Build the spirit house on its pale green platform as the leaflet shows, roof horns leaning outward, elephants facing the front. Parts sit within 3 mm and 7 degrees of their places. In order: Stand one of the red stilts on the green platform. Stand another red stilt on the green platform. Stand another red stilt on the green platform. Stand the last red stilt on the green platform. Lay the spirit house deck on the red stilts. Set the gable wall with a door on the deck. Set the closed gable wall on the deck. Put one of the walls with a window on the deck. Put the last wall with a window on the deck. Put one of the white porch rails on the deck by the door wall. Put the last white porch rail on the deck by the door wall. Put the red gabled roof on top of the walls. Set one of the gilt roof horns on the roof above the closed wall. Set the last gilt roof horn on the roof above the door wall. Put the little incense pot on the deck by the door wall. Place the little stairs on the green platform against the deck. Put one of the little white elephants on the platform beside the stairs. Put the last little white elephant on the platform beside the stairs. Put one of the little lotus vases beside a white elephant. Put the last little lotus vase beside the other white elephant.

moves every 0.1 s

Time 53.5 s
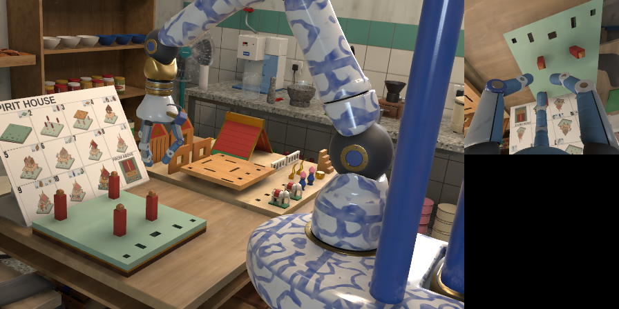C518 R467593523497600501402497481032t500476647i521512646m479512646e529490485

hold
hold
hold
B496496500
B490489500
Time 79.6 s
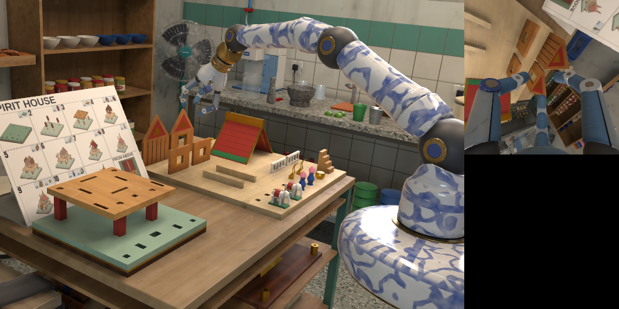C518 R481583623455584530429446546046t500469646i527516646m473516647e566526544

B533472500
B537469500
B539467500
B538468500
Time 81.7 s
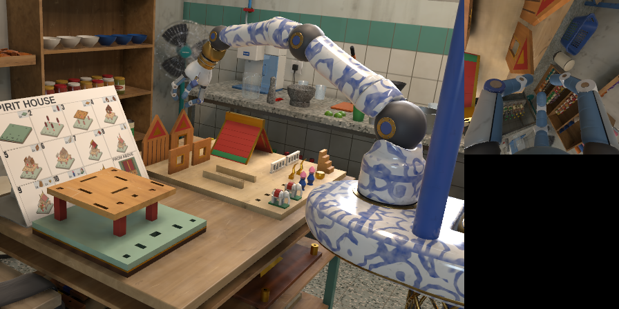C518 R469587660455584530429446546026t500478645i518511644m482510644e553528583

Rt500505499i494496498m507496498
Rt500495502i506503503m494504503
Rt500496502
hold
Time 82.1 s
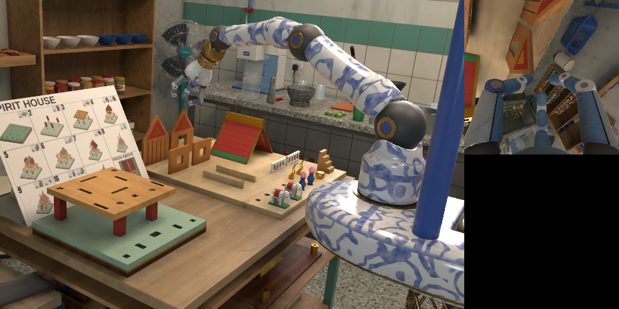C518 R469587660455584530429446546033t500475646i521512646m479512646e553528583

hold
R501506500
R501513499
R500517499
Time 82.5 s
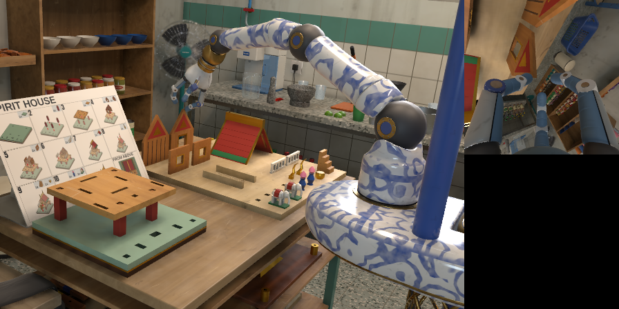C518 R469591660455584530429446546035t500474647i522513647m478513647e554528583

R500517500
R500520500
R500521500501500500500
R500522499
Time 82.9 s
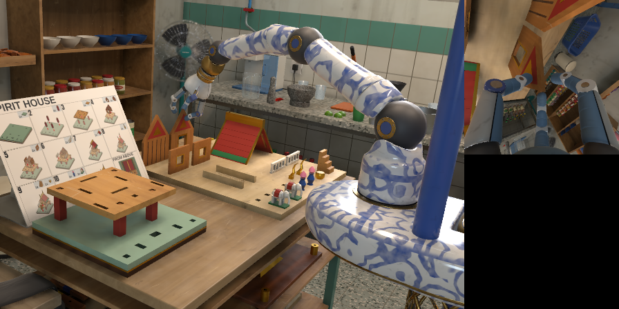C518 R469599660455584530429446546035t500474647i522513647m478513647e553530584

R500520499
R500512500
hold
hold
Rt500503500i498499500m503498500
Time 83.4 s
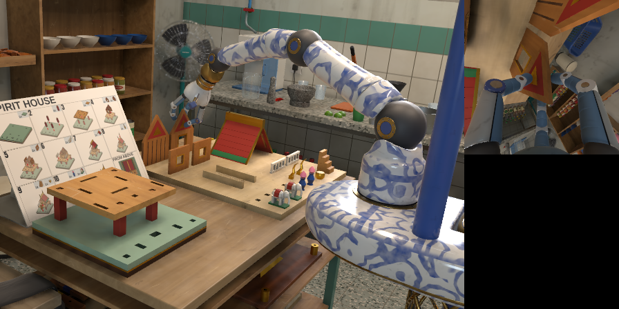C518 R469603660455584530429446546035t500474647i523513647m478513647e553531584

Rt500505500i496498500m505497500
Rt500505500
Rt500505500i496497500m505497500
Rt500505500i496497500m505497500
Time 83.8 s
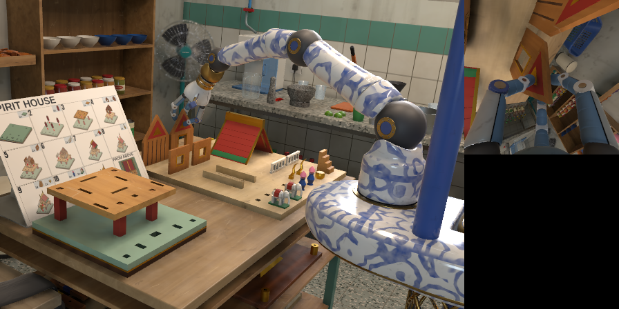C518 R469603660455584530429446546025t500479647i519511647m482510647e553531584

Rt500505500i496497500m505497500
Rt500505500i495498500m505497500
Rt500500499i495498500m505497500
Rt500500499i495497499m506496499
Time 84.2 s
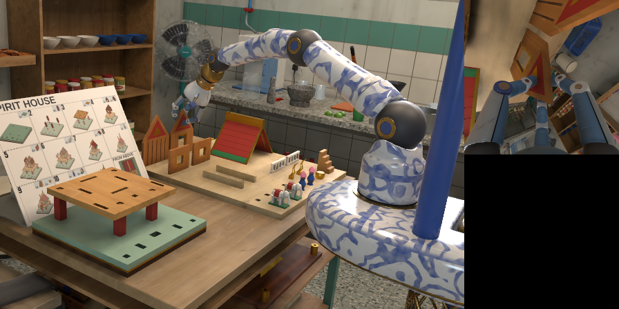C518 R469603660455584530429446546017t500483647i515509647m487509648e553531584

Ri495496499m506495499
Ri495496500m506495499
Rt500501500m506496499
Ri495497500m506496499
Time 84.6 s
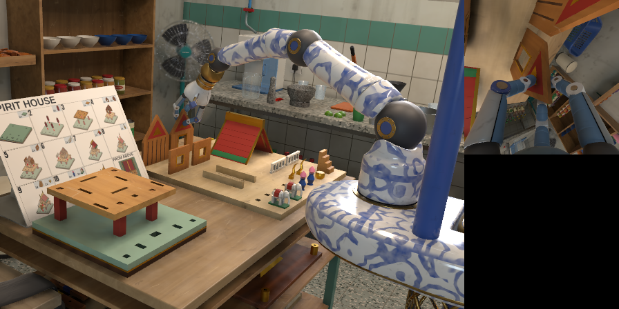C518 R469603660455584530429446546011t500481647i510506647m492506648e553531584

Ri494496499
Rt500503499i497498498m503497498
Rt500508497i492495495m509493494
hold
R500500500500500500500
Rt500507497
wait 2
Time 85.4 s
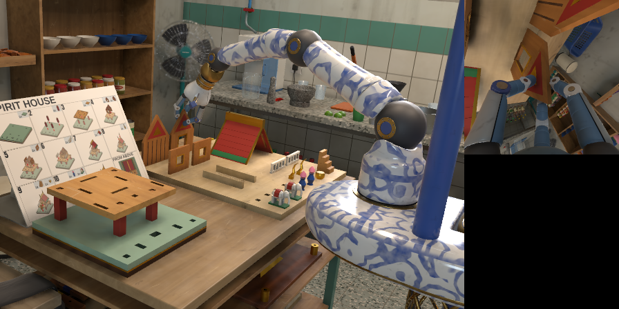C518 R469603660456585530429447546007t500481647i507505647m495505647e553531584

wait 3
R500493500
R500487500
R500482500
R500478500
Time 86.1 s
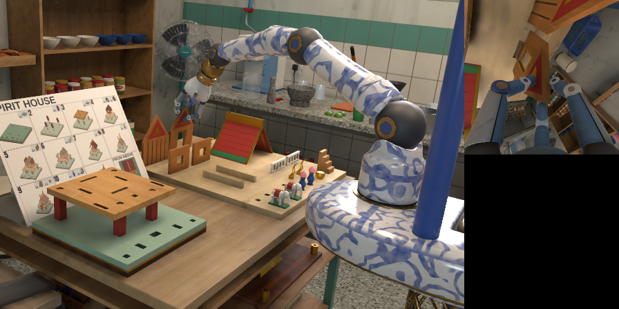C518 R469599660456584530429447546005t500482646i507504647m495503647e553530584

R502466500i493496496
R504454499t500507497i492496495m509495494
R509446496t500508497i490495494m510494493
R512445492m511493493
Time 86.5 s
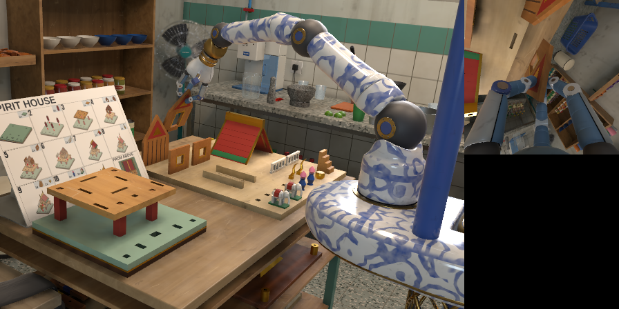C518 R471582659455584530429446546004t500483646i507503646m495503647e555523581

R516452486t500509496i488494493m512493492
R518464479t500510495i487494492m513492491
R516475470499500498500t500511495i486493491m514492490
R513483461498500497500i486492491m515491490
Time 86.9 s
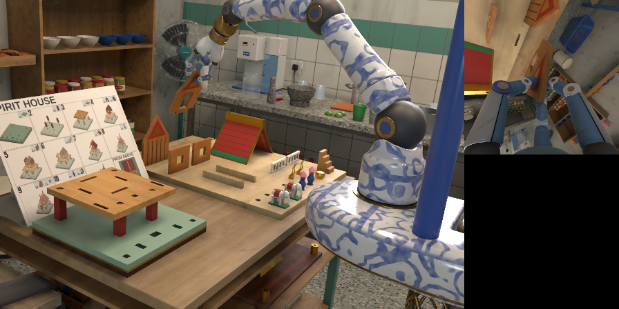C518 R478566651456585530429447546003t500484646i507503646m495503646e562508574

R505491451497500496500t500512495i485492490m516490489
R499496443496499495500t500513494i484491489m517490488
R492499439496499495500t500514493i483491488m518490487
R487500438496500494500i482490487m519489486
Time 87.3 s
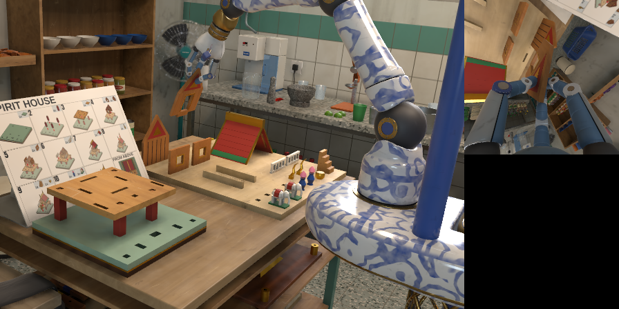C518 R479563629461588526426453547003t500484646i507503646m496503646e566497561

R482501438496500494500t500515492i481490486m519488485
R480501440496500494500t500516492i480489485m520488484
R479500440496500494500i479489484m521487483
R478499441496500495500t500517491i478488484m522487482
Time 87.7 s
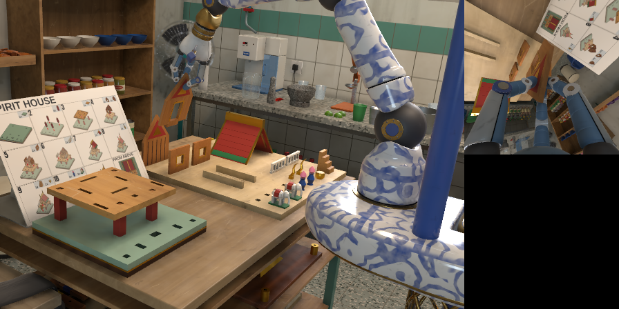C518 R473564606467592523423460550002t500484646i506503646m496503646e562494550

R477500441496499495500t500518490i477488483m523486481
R476501441495499494500t500519490i477487482m524486481
R476500441496500494500t500520489i476487481m525486479
R477500441496500495500i475487480m525485479
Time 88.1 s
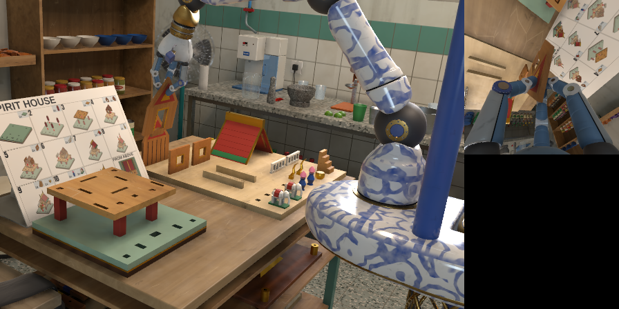C518 R462564578476596517419471552002t500484646i506503646m496503646e555497543

R478501440496499495500t500521488i474486479m526485477
R479502440496499495500t500522487i473486478m527484476
R479503441496500495500i472485477m528484475
R480504440496500496500t500523486i472485476m528483474
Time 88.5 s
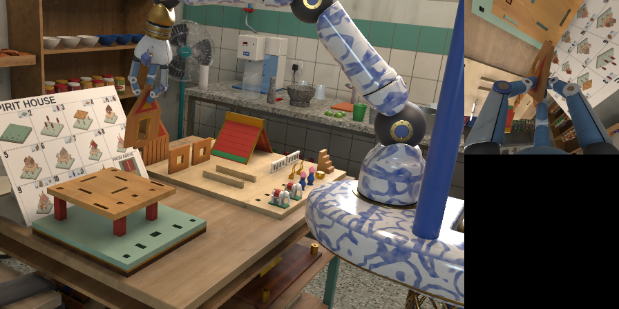C518 R455565556482598512418478552002t500484646i506503646m496503646e545502535

R483506440497500496500t500524486i471484475m529483473
R485508440497500496500i470484474m530482472
R488510447497500496500t500525485i470483473m531482471
R492512455497499497500t500526484i469483471m531482469
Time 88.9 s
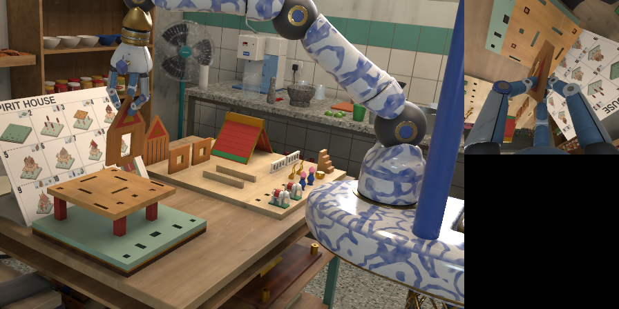C518 R448568528489599508416486553001t500485646i506502645m496503646e536511526

R496513470i468483470m532481468
R499513484t500527483i467482469m532481467
R500511494t500527482
R500507498
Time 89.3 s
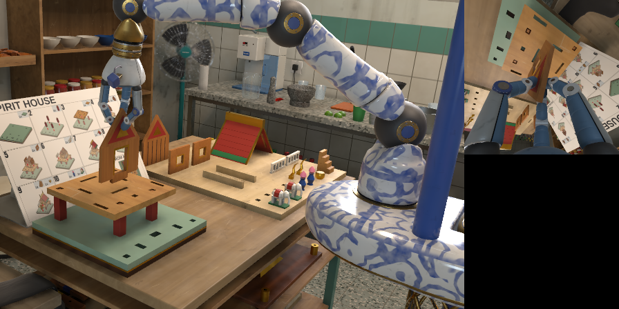C518 R447574519490599507416488553001t500485645i506502645m496503646e534514522

Rm533481467
hold
Rt500527483
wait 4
R500501501500501500500
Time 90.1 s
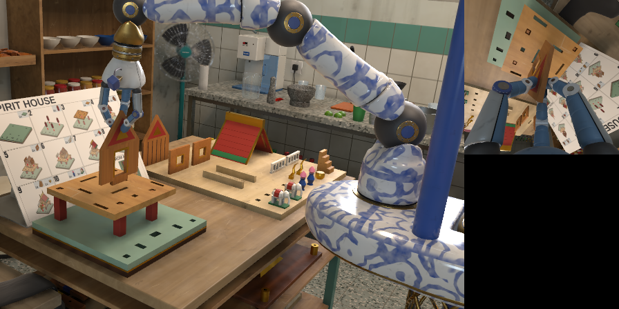C518 R447574519490599506416488553001t500485645i506502645m497503646e534514522

R500503501500501499500
R500504501499502499500
R499504501499502499500
R500505502499502499500
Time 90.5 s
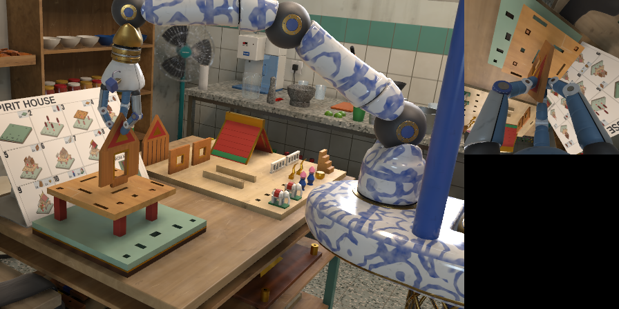C518 R447576520491599506417489555001t500485645i506502645m497503646e533515523

R500505502499502499500
R500505501
R499504500500501499500
R500505500
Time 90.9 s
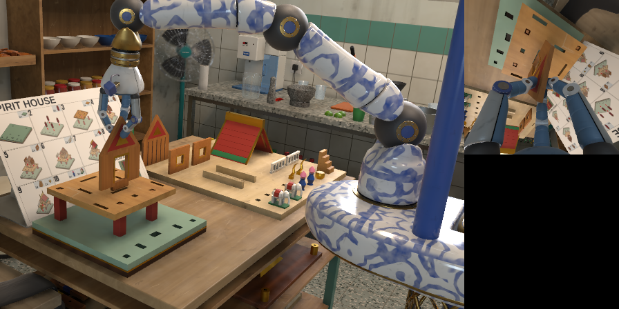C518 R446578520493600505418491557001t500485645i506502645m497503646e532517523

R500505500
R501505501
R500505500
R500505500
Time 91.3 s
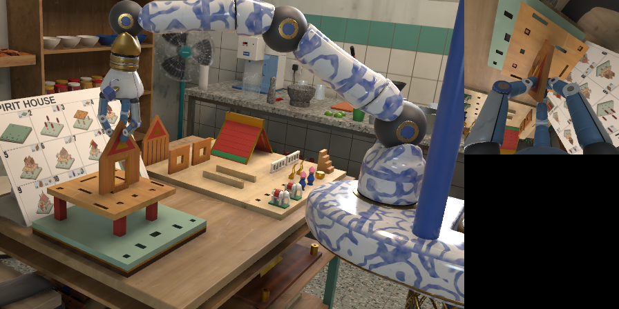C518 R446581520493600505418491557001t500485645i506502645m497503646e532517523

R500505500
R501503500
R500501500
hold
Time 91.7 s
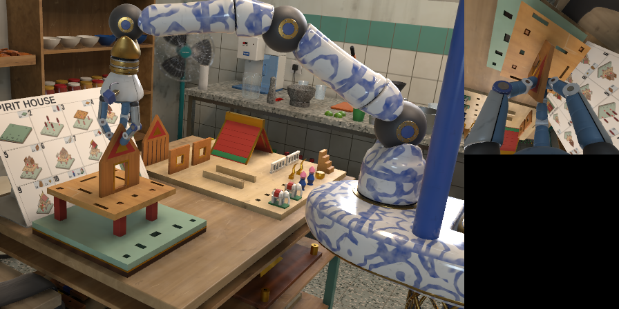C518 R446582520493600505418491557001t500485645i506502645m497503646e532517523

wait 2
Rt500514493i481490487m519489486
Rt500501500i499500500m501500500
Rt500499500i501500500m499500500
Rt500499500i501500500m499501500
R500500500t500499499i501500499m499500499
Rt500498499i501501499m498501499
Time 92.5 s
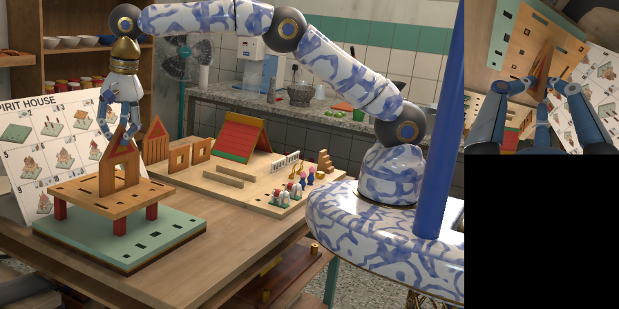C518 R446582520493600505418491557007t500482646i509504646m494505647e532517523

Rt500491500i510506500m489505500
Rt500485500i513508500m484508500
Rt500489501
Rt500497501
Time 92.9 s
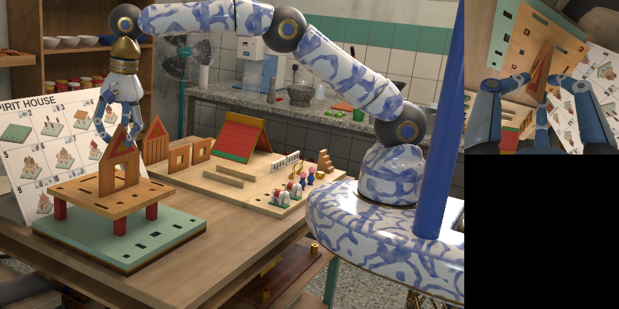C518 R446582520493600505418491557033t500469646i519510646m482511646e532517523

R501497500t500503501
R501487500t500505500
R502477500i501501501
R502474502
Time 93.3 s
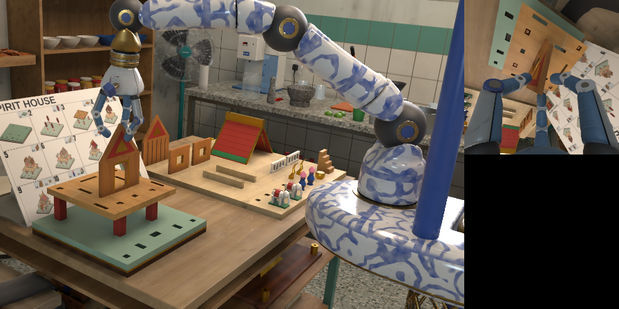C518 R447577520493600505418491557035t500473647i522512646m478513646e532516523

R503477506
R505482518
R506487531
R507490546500500501500
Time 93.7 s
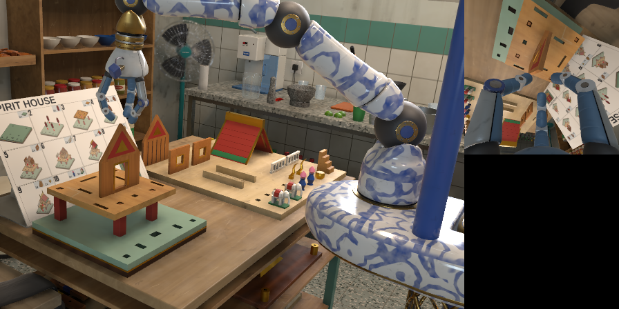C518 R448569527493600505418491557035t500474646i523513647m478513646e534514526

R507493556501500502500
R506497561503500504500
R505502562505499506500
R504507562505499507500
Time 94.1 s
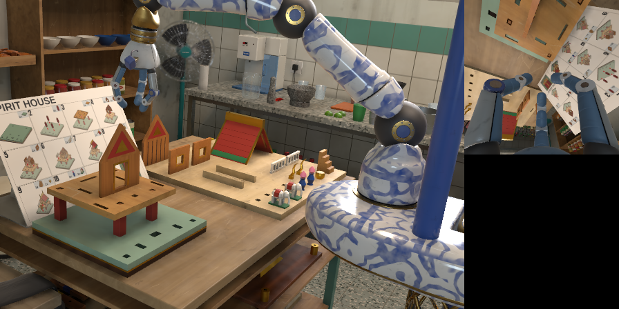C518 R450568551487599508419485556035t500474646i523513647m478513646e539509536

R503510562506499507500
R502512560506500508500
R502513560506500508500
R503513560506500508500
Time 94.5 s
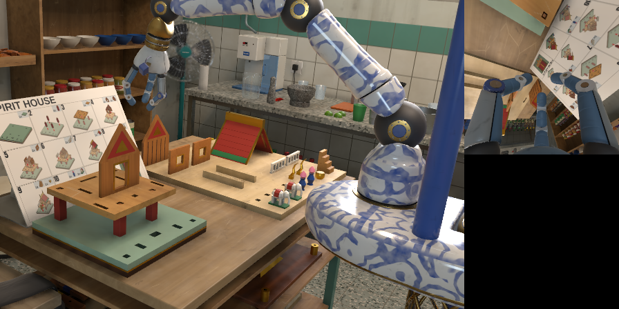C518 R450572574478596515420474554035t500474646i523513647m478513646e543507545

R503513561506499508500
R504513560505499507500
R504513560505500507500
R504513561505500506500
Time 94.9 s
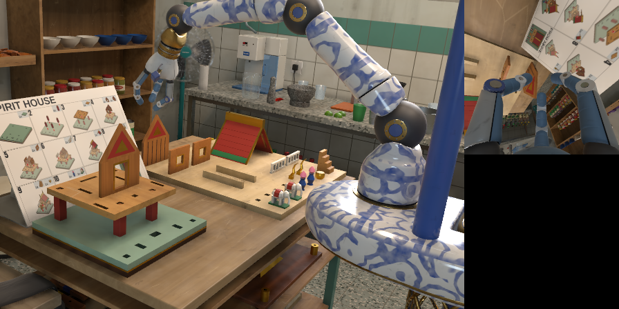C518 R451578602467592522423461551035t500474646i523513647m478513646e545510554

R504513561504500506500
R504513556503499505500
R503513550503500504500
R500512537
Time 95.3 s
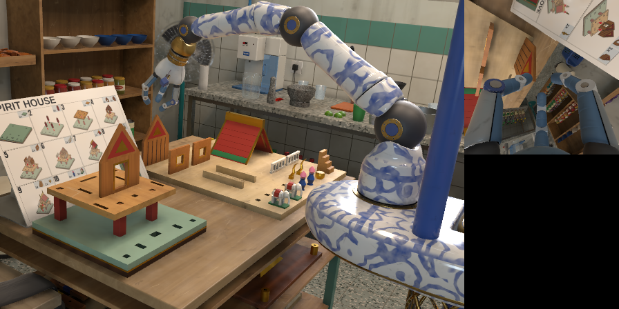C518 R453584626461589526426454548035t500474646i523513647m478513646e545518566

R498513524
R497510511
R498506504
R499501501
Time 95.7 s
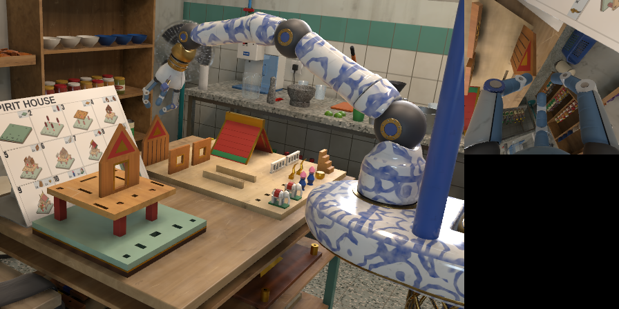C518 R452588633461588526426453548035t500474646i523513647m478513646e543525570

hold
R500500500
hold
hold
R500506500
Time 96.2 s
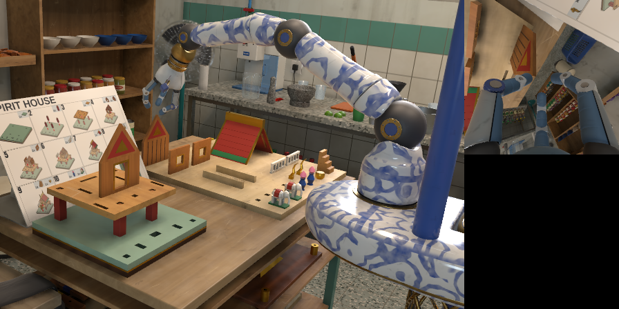C518 R451588633461588527426453548035t500474646i523513647m478513646e543525570

R500512500
R500516501
R500516501
R500518500501499501500
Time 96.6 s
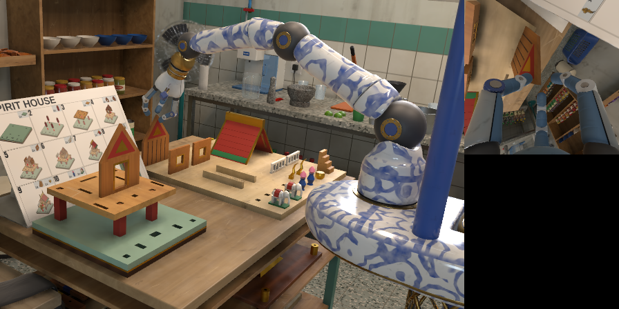C518 R451595633461588527426452548035t500474646i523513647m478513646e542527571

R500519500
R500519500500500500500
R500518500
R500512499
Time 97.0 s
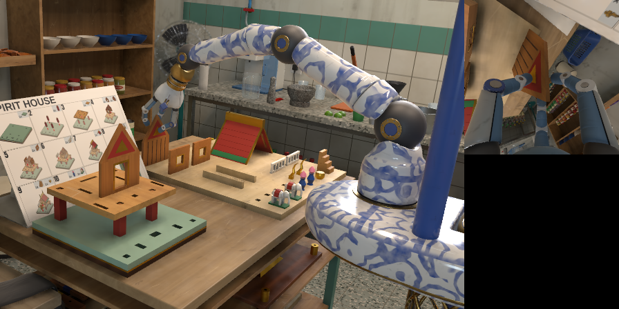C518 R451602633460588527426452548035t500474646i523513647m478513646e542529571

hold
hold
Rt500502500i497498499m502499500
Rt500504500i495497499m504498500
Rt500504500i495497500
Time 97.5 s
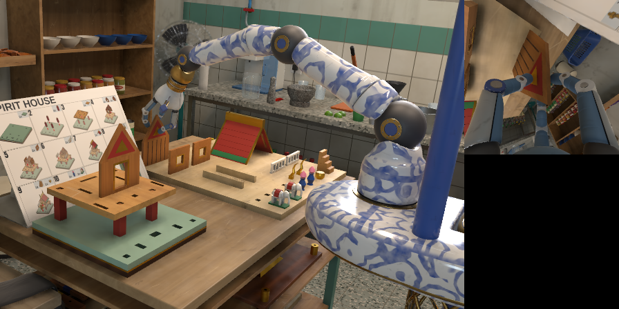C518 R451603633460588527426452547032t500476646i521512646m479512646e541529571

Rt500504500i496498500m504498500
Rt500504500i496498500m504498500
Rt500504500i496498500m504498500
Rt500504500i496498500m504498500
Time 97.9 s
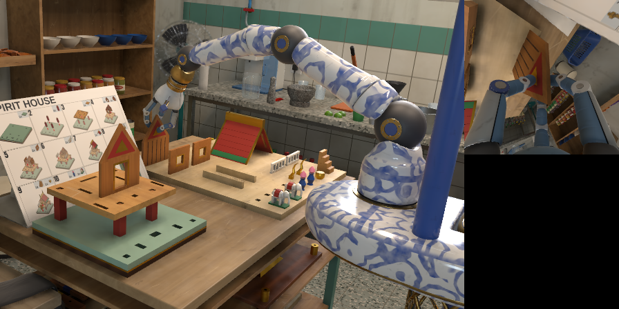C518 R451603633460588527426452547021t500481646i516509647m484510646e541529571

Rt500504500i496498500m504497500
Rt500504500i496497500m504497500
Rt500499500i495497500m504497500
Rt500499500i495497500m505497500
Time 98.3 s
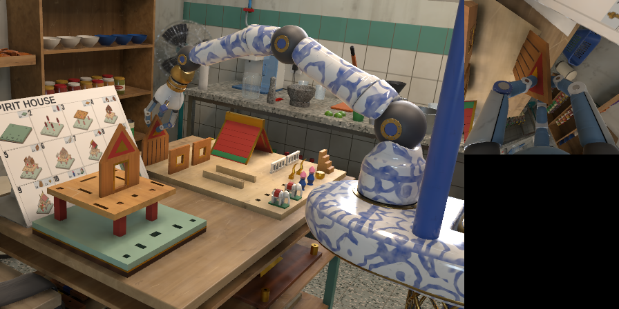C518 R451603633460588527426452547015t500483647i512507647m487508647e541529571

Ri494496499m505497499
Ri494496499m505497499
Ri494496499m505496499
hold
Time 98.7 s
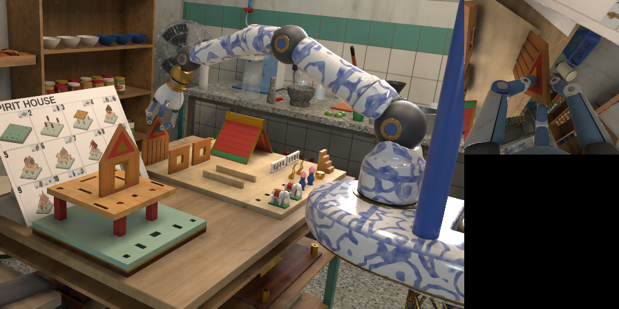C518 R451603633460588527426452547009t500481647i507505648m492505647e541529571

Ri498498499
Rt500507497i492494494m507495495
hold
Rt500508497i492494495m508495495
R500500501m507496496
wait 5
R500493500
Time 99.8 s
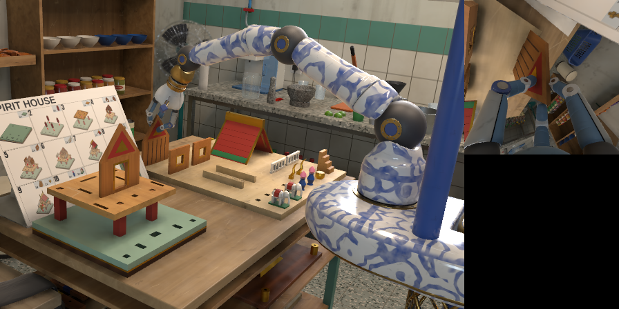C518 R451603633461588527426452548006t500482647i506504647m493505646e541529571

R500487500
R500483500
R502482499
R507478495499500499500i492495495e509485499
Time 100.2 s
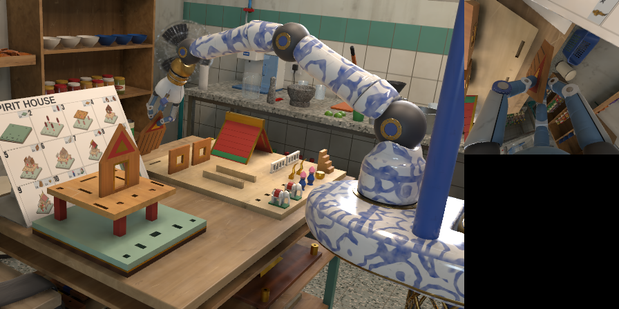C518 R452597633460588527426452548004t500483646i506503647m493504646e542527571

R514472489498500498500t500507497i491495494m508495495
R519465479497500495500t500508497i490494494m510495495
R519461469495500492500t500509496i489493493m511494493
R514462459493499489500t500510496i488493493m512494493
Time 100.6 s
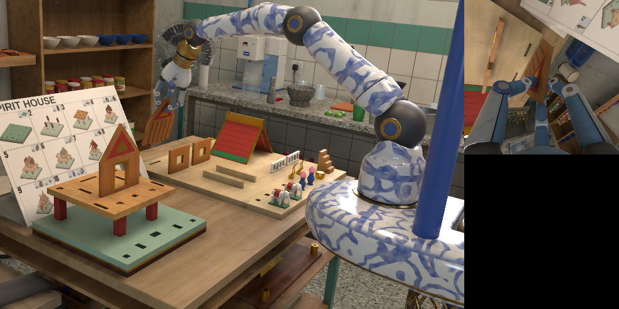C518 R459584625466591523423459549004t500483646i505503647m494503646e548515567

R508468452492499488500t500510495i487492491m512493492
R500475447492500488500t500511495i486492491m513493492
R493481443492500488500t500512495i485491490m514492491
R489490444492500489500t500513494i484491489m515491490
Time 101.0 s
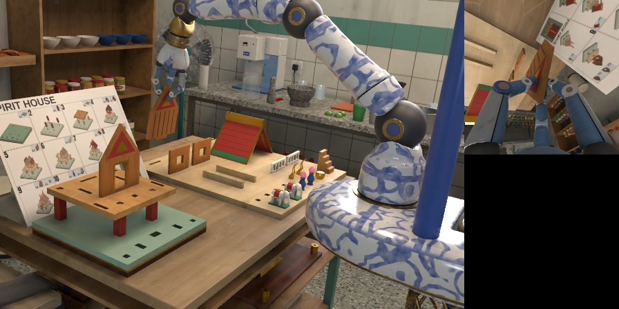C518 R460573604481597513418477552003t500484646i505503646m494503646e545512559

R487496447493500491500i483490488m516491489
R489500457495500494500t500514493i482489487m517490488
R492502469497499496500t500515492i481489486m518490487
R496503484t500516492i481488485m519489486
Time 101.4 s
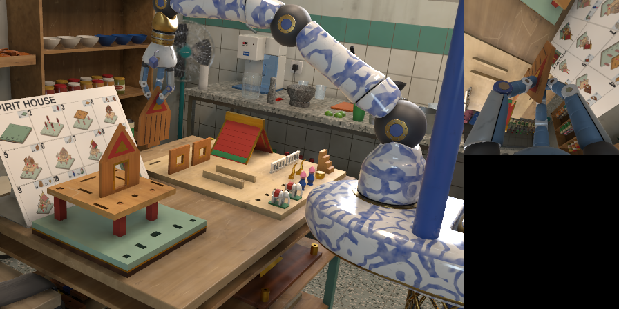C518 R456572586491599507416488553002t500484646i505503646m494503646e538517553

Rt500516491i480488484m520489485
Rt500517491i479487484m521489485
R501499500t500518490i478487482m522488483
Rt500519490i477487482m523488483
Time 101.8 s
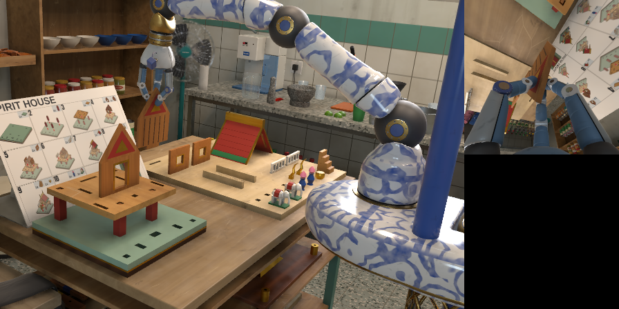C518 R456573584491599506416489553002t500484646i504503646m494503646e538517552

Rt500519489i476486480m524487481
Rt500520489 B500505500
Rt500521488i475485478m525486479 B500513500
Ri474485478m526486479 B500522500
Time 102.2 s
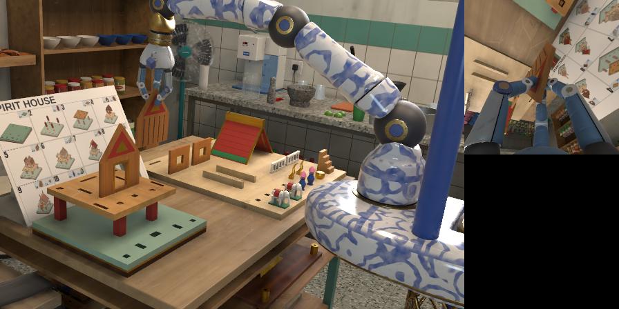C518 R455573583491599506416489553002t500485646i504503646m494503646e537517551

Rt500522487i473484476m527485477 B499530500
Rt500523486i472484475 B499538499
Rm528484476 B499544499
Rt500524485i471483473m529484474 B500549500
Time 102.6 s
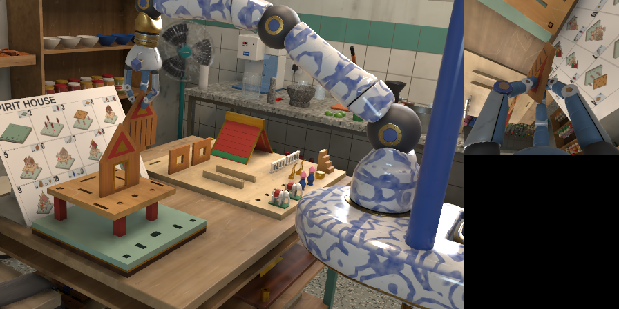C518 R447573570491599506416489553001t500485646i504503646m494503646e529517538

Rt500525485i470482472m530484473 B499551500
Rt500525484i470482471m530483472 B499552499
Rt500526484i469481470m531483471 B499552499
Rt500527483i468481469m532482470 B500549500
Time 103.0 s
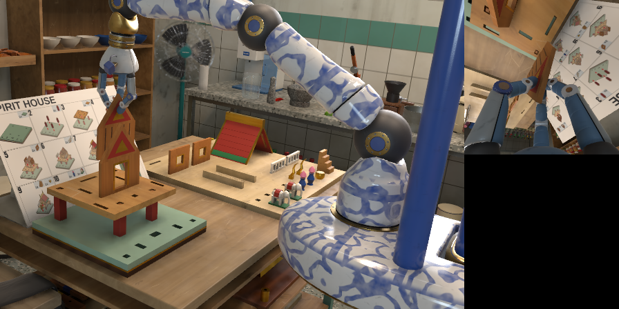C518 R436573551491599506416489553001t500485646i504503646m494503645e518517520

Ri467481467m532482469 B499545500
Rt500528482m533482468 B499540500
B499533499
B500525500
